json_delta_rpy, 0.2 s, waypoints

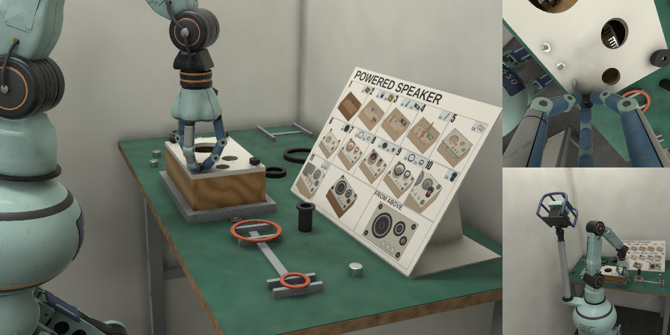R 262 -156 111, 0 1 -100, 42 -91 0, 16, tips 0 -16 146, 14 7 146, -14 7 146. Base. Camera -30 -1246 481, 33 89 -32, 94 -34 0

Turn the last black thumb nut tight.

{"arm": {"position": {"x": 0.0, "y": -0.6, "z": 0.0}, "rotation": {"roll": 0.0, "pitch": 0.0, "yaw": -30.0}, "grip": 0.01, "thumb": {"thumb_x": 0.0, "thumb_y": 9.0, "thumb_z": -4.3}, "index": {"index_x": -14.0, "index_y": -5.7, "index_z": -7.1}, "middle": {"middle_x": 12.3, "middle_y": -7.3, "middle_z": -7.2}}, "base": {"forward": -0.1, "left": 0.0, "turn_left": 0.0}}
